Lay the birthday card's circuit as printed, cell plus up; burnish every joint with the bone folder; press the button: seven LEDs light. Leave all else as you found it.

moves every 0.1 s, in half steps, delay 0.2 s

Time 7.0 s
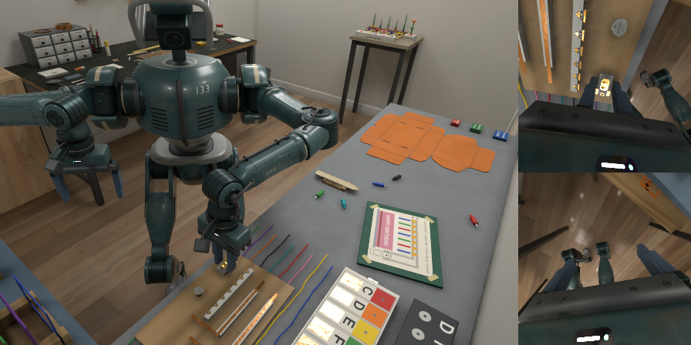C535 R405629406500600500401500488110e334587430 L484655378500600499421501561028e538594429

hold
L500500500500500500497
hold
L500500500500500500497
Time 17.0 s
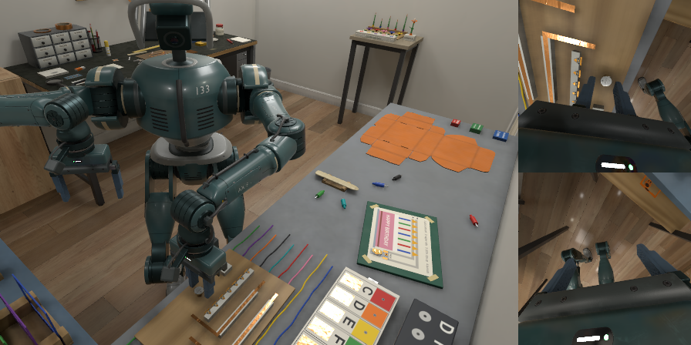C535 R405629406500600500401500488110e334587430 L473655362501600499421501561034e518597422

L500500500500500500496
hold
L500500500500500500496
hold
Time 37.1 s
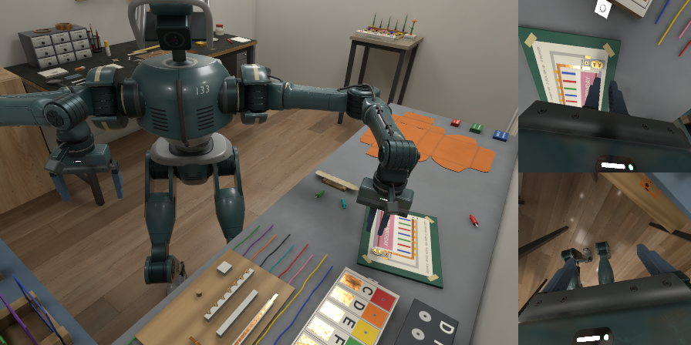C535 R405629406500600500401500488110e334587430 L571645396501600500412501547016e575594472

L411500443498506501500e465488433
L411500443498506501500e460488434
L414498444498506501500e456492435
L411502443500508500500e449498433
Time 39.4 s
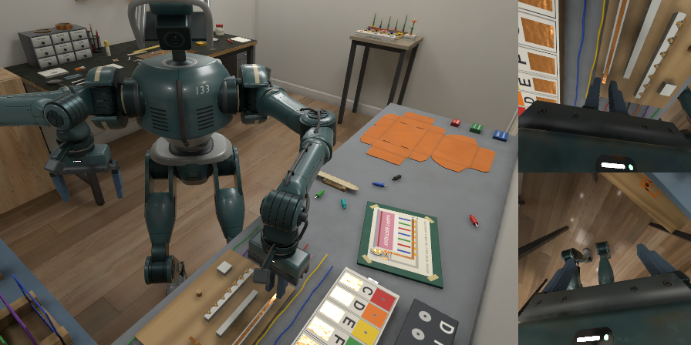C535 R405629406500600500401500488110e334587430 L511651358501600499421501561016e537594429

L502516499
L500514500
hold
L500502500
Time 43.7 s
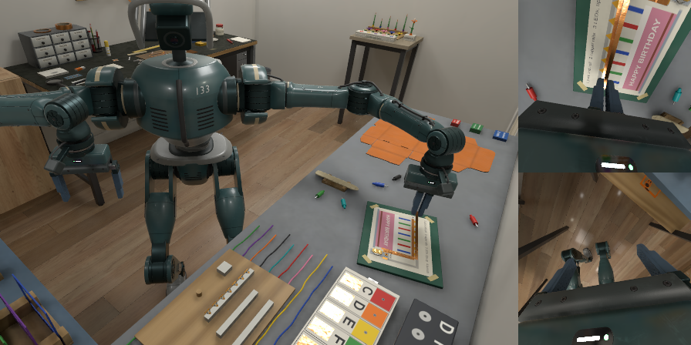C535 R405629406500600500401500488110e334587430 L609650419499600499407500538006e579597487

hold
L500500500
hold
hold
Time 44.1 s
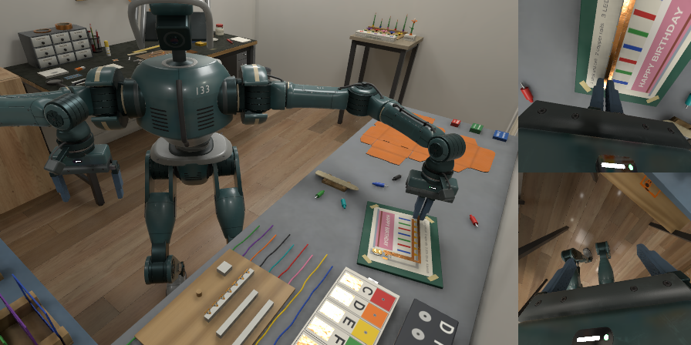C535 R405629406500600500401500488110e334587430 L612654420500600499407500537006e579598488

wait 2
L499508498502500499500
L499516498503500497500
L499516498
L500510500502500499500
L500506500
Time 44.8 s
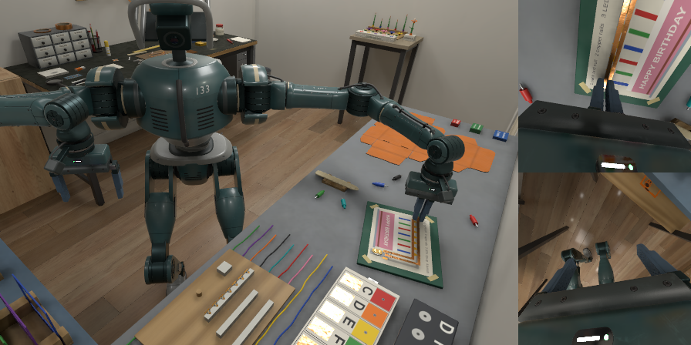C535 R405629406500600500401500488110e334587430 L611656420501600500407500537006e579598487

L500506500
hold
L500502500500500500504
hold
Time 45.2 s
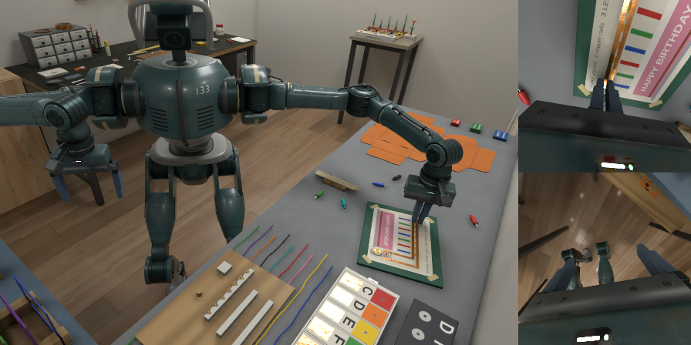C535 R405629406500600500401500488110e334587430 L611657420501600501407501537006e579599487

hold
L500496500
L498492501
L496492501
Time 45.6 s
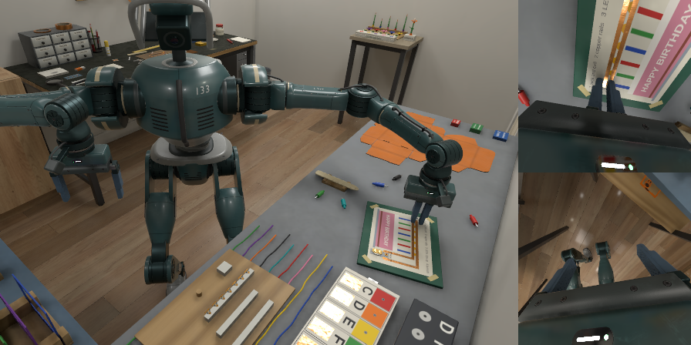C535 R405629406500600500401500488110e334587430 L611658420501600501407501537009e579599487

L494496502
L494500502
L497502503
L498506501
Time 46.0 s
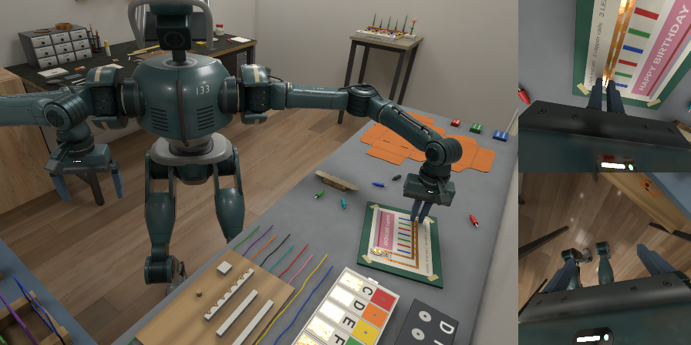C535 R405630406500600500401500488110e334587430 L611656420501600501407501537009e579599487

L498508501
L500508500
L500506500
hold
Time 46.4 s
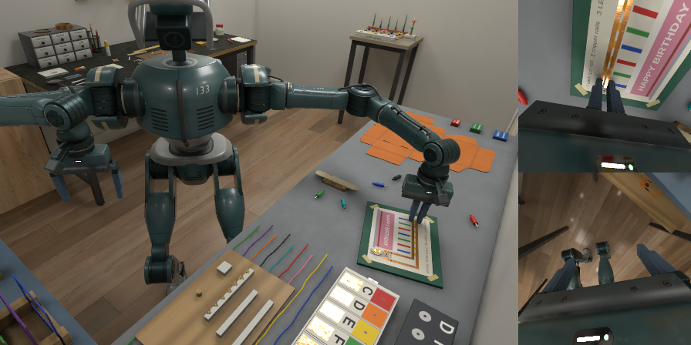C535 R405629406500600500401500488110e334587430 L610657420501600501407501537009e579599488

hold
hold
L500488500500502500506
L496472498500502497500
L482452494498504491500
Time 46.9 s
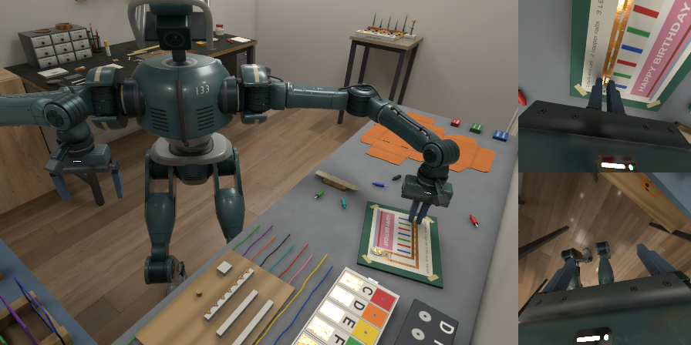C535 R405629406500600500401500488110e334587430 L610658420501600501407501537009e579599488

L463444486496508485500
L437454476493508482500
L417472467492508481500
L406488463492508481500
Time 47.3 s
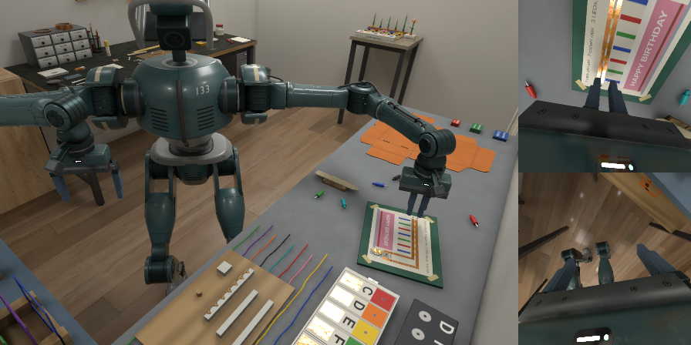C535 R405629406500600500401500488110e334587430 L606649419507600499409507540015e579598490

L402496461493510482500
L402500461495508484500e496490473
L404502464493508485500e494484464
L403500462492508483500
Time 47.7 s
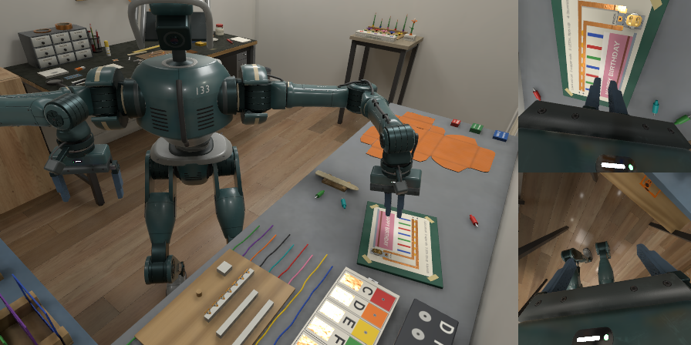C535 R405629406500600500401500488110e334587430 L587645411521597493413522544015e579598490

L402500464493508485500
L400502462493508485500
L403502462492508483500
L403500462492508483500
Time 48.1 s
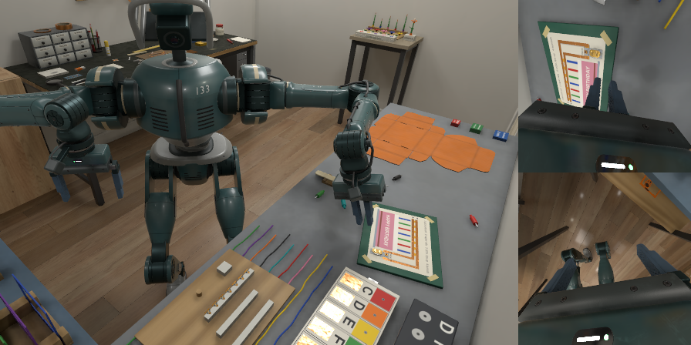C535 R405629406500600500401500488110e334587430 L567645403532594486419535548015e578595480

L403500462490508485500
L402500461490508485500e454484414
L400502462490508485500
L400500462490508485500
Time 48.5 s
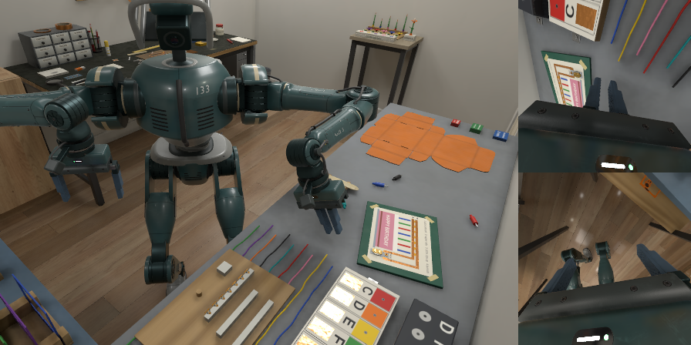C535 R405629406500600500401500488110e334587430 L546645396542588478427548549015e572593464

L403500462490508485500
L402500461490508485500
L403502462489506486500e417494425
L402502464489508486500
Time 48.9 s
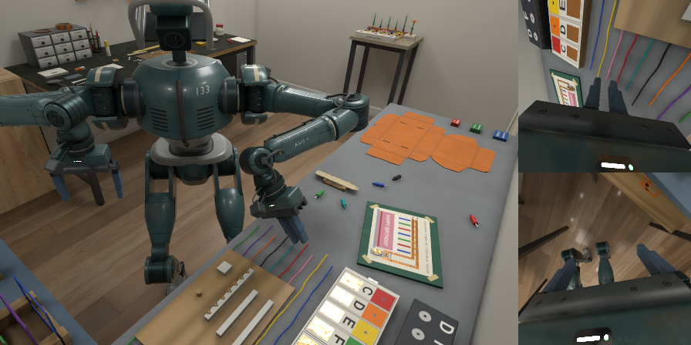C535 R405629406500600500401500488110e334587430 L525645387551580469436559549015e559591445

L402504464489508486500
L413512468489508486500e406492450
L429516472489506486500e416490462
L454518481491506489500e443500477
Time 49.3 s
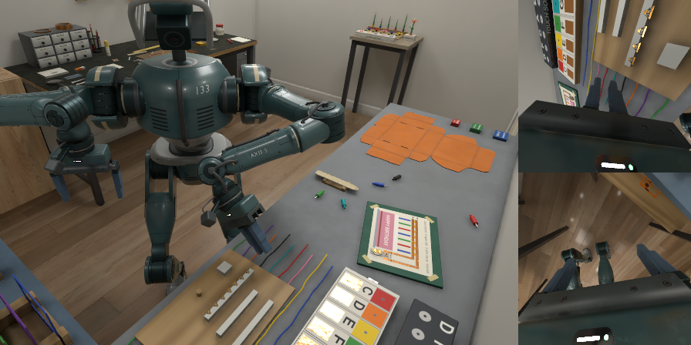C535 R405629406500600500401500488110e334587430 L504646379557572460446570547015e539591431

L475524492495504494500e470508488
L492516496
hold
hold
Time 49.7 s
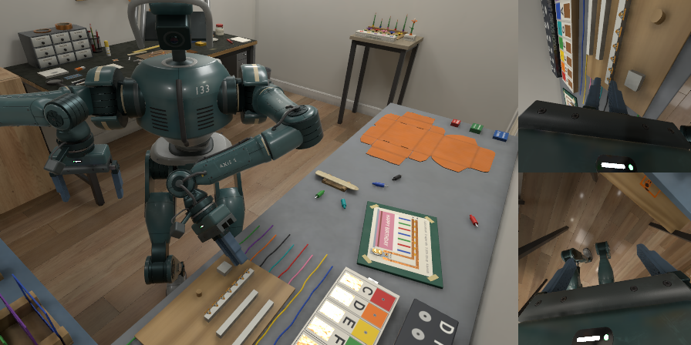C535 R405630406500600500401500488110e334587430 L493650375561564454454577545015e526591425

hold
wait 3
L506510498
L512518498
L513518497
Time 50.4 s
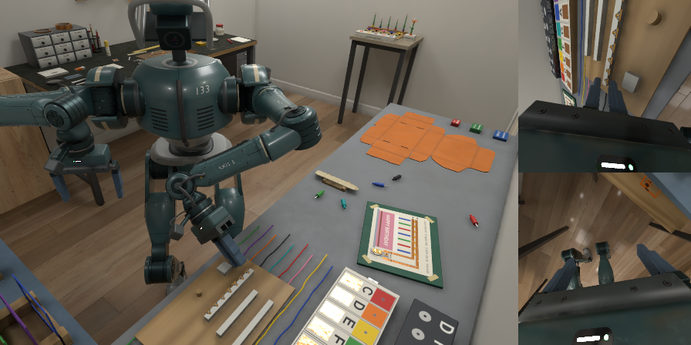C535 R405629406500600500401500488110e334587430 L493650375561564453454577544015e526591425

L512512496
L509508495
L506504495
hold
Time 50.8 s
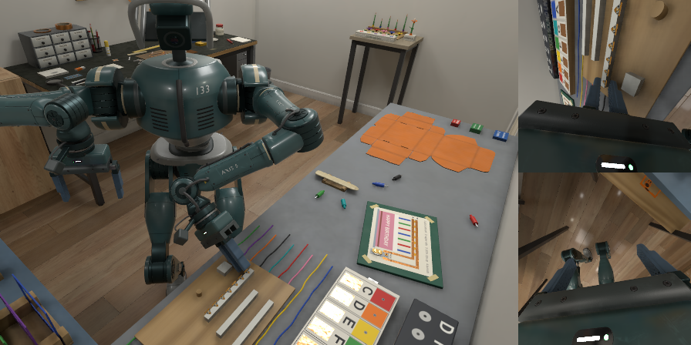C535 R405629406500600500401500488110e334587430 L495654374561564453454577544015e527592425

L502500499
hold
hold
L500498500
L500496500
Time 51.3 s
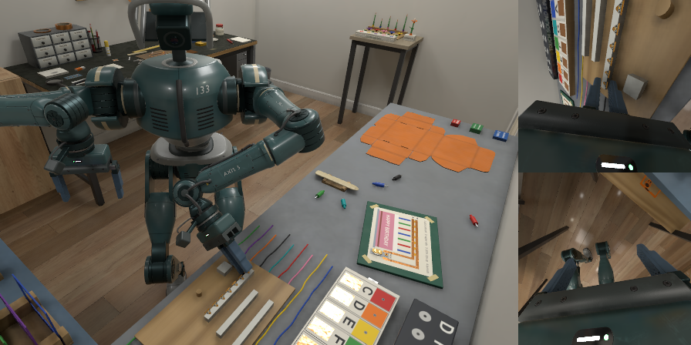C535 R405629406500600500401500488110e334587430 L496654374561564453454577544015e527593425

L500494500498500501500
L500494500
L500492500
L500488500
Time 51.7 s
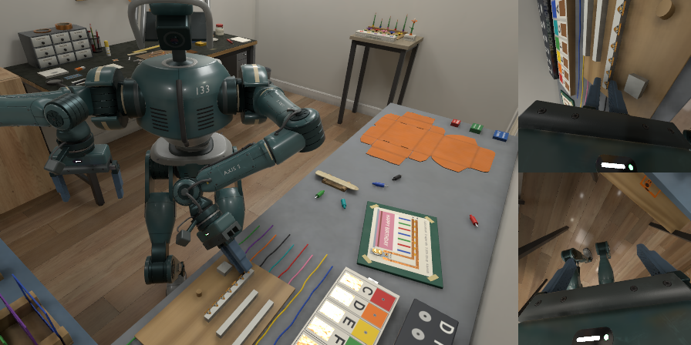C535 R405630406500600500401500488110e334587430 L496653374561564453453577544015e528592425

L500480500
L504470502500502500497
L525468508503506503500
L549474517505510506497
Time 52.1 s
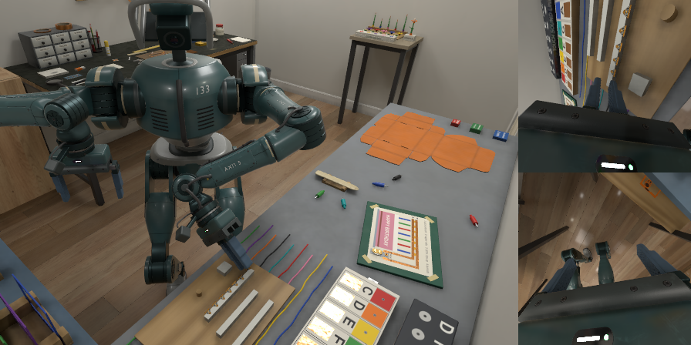C535 R405630406500600500401500488110e334587430 L496650374561564453453577544014e528591425

L577486526508514509500
L592494531509516508497e607484570
L597498535509518508500e605488583
L597500535510516510507e601496594
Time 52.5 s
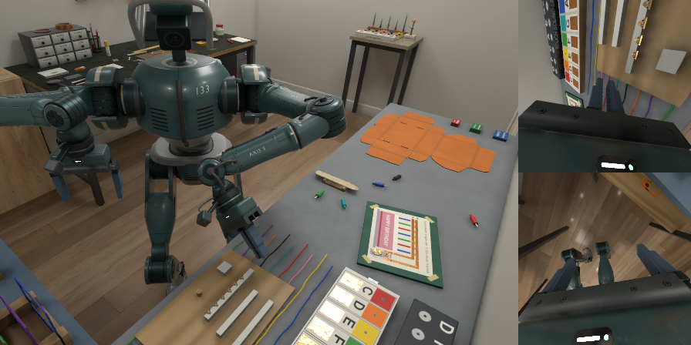C535 R405630406500600500401500488110e334587430 L508645378553569451454572551004e541587432

L600500535510516510500e594504604
L597500535509516508500e583510610
L597500535509516508500e571518615
L597500535510516510500e560524616
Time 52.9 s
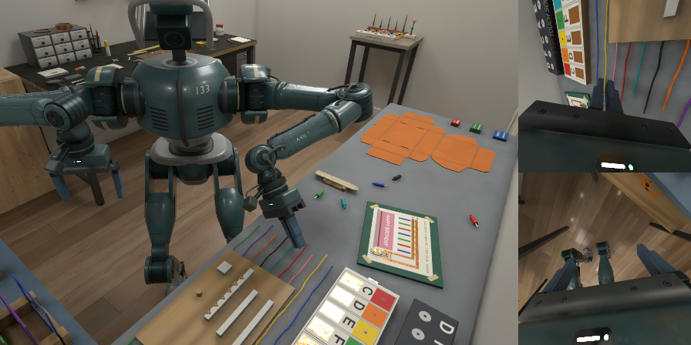C535 R405630406500600500401500488110e334587430 L529645385542576450456565562006e563586452

L600500535510516510500e547526616
L600500535511516507500
L598500536511516507500
L597498535511516507500
